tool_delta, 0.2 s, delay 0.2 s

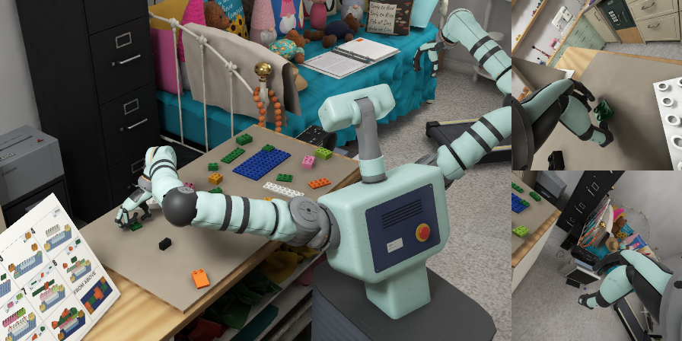R 522 793 1863, 0 100 0, -54 0 84, 50, tips 13 8 104, 20 70 105, 5 71 105. L -343 1071 1445, 0 100 -1, 76 0 65, 28, tips 13 -11 91, 13 -67 91, 5 -36 62. Base. Camera 1092, 0 53 85, 100 1 0

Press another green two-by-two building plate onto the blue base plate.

R500500500500500500499t500500500i500500500m500501500 L500500513500500500499t500499500i500501501m500499499 B500500500
